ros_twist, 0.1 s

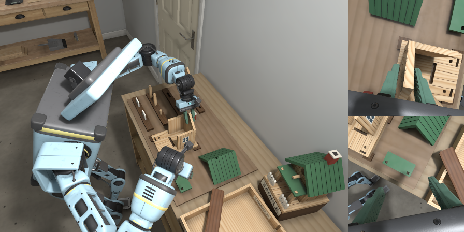R 456 -241 1090, 19 32 -93, 86 -51 0, 80. L 540 103 1005, 12 -33 -94, -94 -34 0, 26. Base. Camera 397 -718 1923, 5 68 -73, 100 -7 0

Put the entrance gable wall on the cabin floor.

right_twist: {linear: {x: 0.000, y: 0.000, z: 0.000}, angular: {x: 0.00, y: 0.00, z: 0.00}}
right_gripper: {position: 0.080}
left_twist: {linear: {x: -0.017, y: 0.041, z: 0.090}, angular: {x: 0.00, y: 0.00, z: 0.00}}
left_gripper: {position: 0.026}
cmd_vel: {linear: {x: 0.000, y: 0.000}, angular: {z: 0.00}}
